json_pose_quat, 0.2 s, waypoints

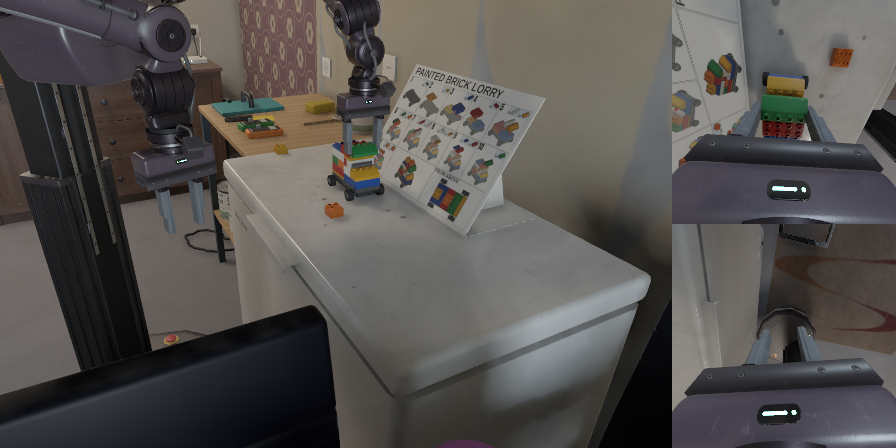R 362 -231 123, 0 0 -100, -51 -86 0, 38. L 533 223 121, 0 0 -100, -73 -68 0, 62. Base. Camera 802 -813 475, -27 84 -46, 95 31 0
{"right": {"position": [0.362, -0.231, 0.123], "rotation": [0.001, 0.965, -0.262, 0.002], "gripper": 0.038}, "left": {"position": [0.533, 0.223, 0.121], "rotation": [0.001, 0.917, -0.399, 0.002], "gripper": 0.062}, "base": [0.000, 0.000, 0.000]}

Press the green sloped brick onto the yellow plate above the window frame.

{"right": {"position": [0.362, -0.231, 0.122], "rotation": [-0.001, 0.966, -0.258, 0.002]}, "left": {"position": [0.532, 0.223, 0.121], "gripper": 0.052}}
